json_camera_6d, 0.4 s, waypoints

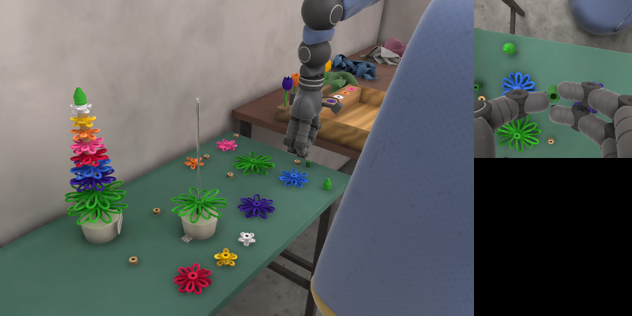R 174 -18 1102, -3 87 49, -54 40 -74, 3, tips 0 -15 159, 15 14 161, -15 6 158. Camera 674, 3 -87 -49
{"arm": {"position": [0.174, -0.018, 1.102], "rotation": [0.839, 0.286, -0.463, -0.543, 0.399, -0.739], "gripper": 0.003, "thumb": [0.000, -0.015, 0.159], "index": [0.015, 0.014, 0.161], "middle": [-0.015, 0.006, 0.158]}}

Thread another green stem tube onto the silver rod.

{"arm": {"position": [0.089, -0.105, 0.991], "rotation": [0.839, 0.280, -0.466, -0.543, 0.398, -0.739], "gripper": 0.000, "thumb": [0.000, -0.011, 0.156], "index": [0.015, 0.007, 0.158], "middle": [-0.015, 0.006, 0.158]}}
